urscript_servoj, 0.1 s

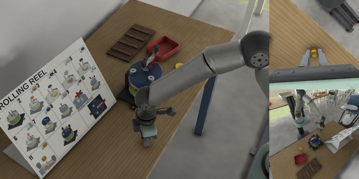R joints -8 29 12 107 -8 45 -19, 510 150 24, 0 0 -100, -69 72 0, 23. Torso joints 433. Camera 195 784 1056, 34 -59 -74, -87 -50 1
servoj([-0.1445, 0.5102, 0.2068, 1.8663, -0.1426, 0.7840, -0.3380])
rq_move(203)
set_torso([0.433])

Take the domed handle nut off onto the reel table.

servoj([-0.1497, 0.5256, 0.1999, 1.8711, -0.1443, 0.7636, -0.3197])
rq_move(255)
